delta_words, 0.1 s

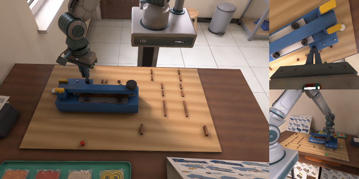R -191 537 514, 0 100 0, -94 0 35, 5. Base. Camera 646, 2 77 63, 100 -3 0

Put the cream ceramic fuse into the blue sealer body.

R down 3 close 5
